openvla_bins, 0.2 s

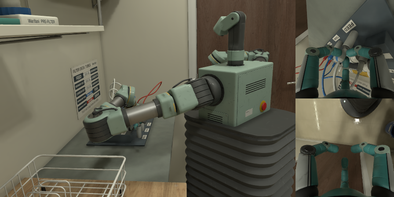R 452 -3 1444, 25 96 11, -77 13 62, 33, tips 0 -24 133, 21 13 133, -21 12 132. L -51 131 1281, 18 63 76, -34 76 -55, 12, tips 0 13 131, 13 -8 131, -14 -4 131. Base. Camera 552, -6 -96 -27

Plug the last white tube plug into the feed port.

128 128 128 128 128 128 59 128 128 128 128 128 128 128 128 128 128 128 128 128 128 128 33 128 131 128 130 127 128 126 127 128 128 128 128
